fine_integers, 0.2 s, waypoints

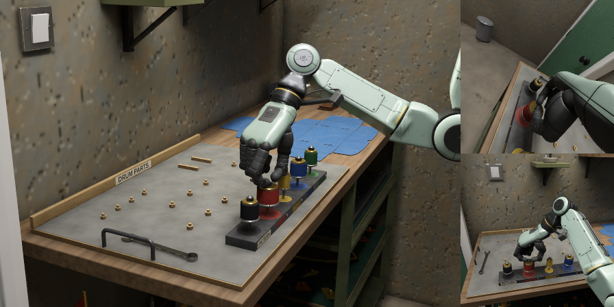R 413 238 96, 0 1 -100, 8 100 1, 3, tips 22 41 129, 24 74 131, 8 52 89, -14 48 80. Base. Camera -163 1154 514, 56 -76 -31, -80 -60 1
41346,23824,9572,-1265,-31383,-100,314,2223,4073,12855,2400,7383,13115,825,5211,8918,-1376,4821,7971,0,0,0

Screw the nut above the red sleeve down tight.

42791,24435,9462,-1331,-31377,-59,242,2201,4085,12850,2379,7136,13069,824,5211,8929,-1375,4821,7982,0,0,0
